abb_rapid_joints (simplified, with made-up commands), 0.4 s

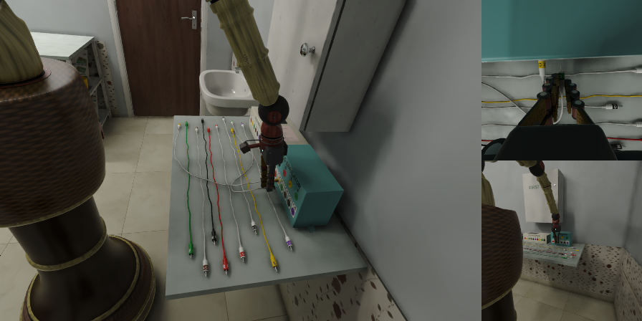R joints 29 52 33 65 4 23 -14, 646 -325 61, 14 -4 -99, -33 -95 -1, 10. Torso joints 381. Base. Camera 207 -769 604, 46 66 -60, 86 -50 11
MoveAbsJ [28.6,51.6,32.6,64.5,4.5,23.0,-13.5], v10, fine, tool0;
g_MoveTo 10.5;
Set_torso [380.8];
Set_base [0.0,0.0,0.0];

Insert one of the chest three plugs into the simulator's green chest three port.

MoveAbsJ [28.5,52.7,31.9,63.2,4.5,24.1,-13.9], v20, fine, tool0;
g_MoveTo 0.0;
